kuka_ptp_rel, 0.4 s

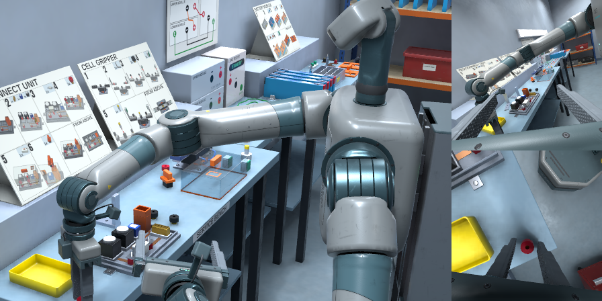R joints 81 -7 -96 61 -95 81 -152, 642 141 28, 0 0 -100, -64 76 0, 45. L joints -7 39 32 129 -55 77 -56, 397 272 273, 26 -96 -7, -95 -25 -18, 128. Torso joints 744. Base. Camera 174 1310 868, 13 -93 -36, -99 -15 4

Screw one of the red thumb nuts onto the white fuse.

R: PTP_REL {A1 -0.01, A2 -0.09, A3 -0.02, A4 -0.19, A5 0.04, A6 0.05, A7 -0.11}
R: GRIP(5.3)
